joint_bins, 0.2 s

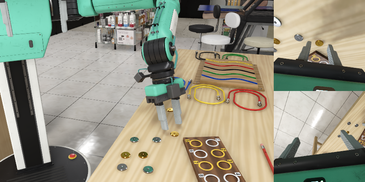R joints 111 5 -89 77 -70 98 -107, 573 78 311, 0 0 -100, 0 100 0, 110. L joints 103 55 -122 95 79 -58 57, 670 397 33, 32 7 -95, -23 97 0, 44. Torso joints 577. Camera 1243 32 423, -84 37 -40, 41 91 0

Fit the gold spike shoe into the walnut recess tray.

128 128 128 128 128 128 128 255 124 125 129 120 130 130 124 101 128
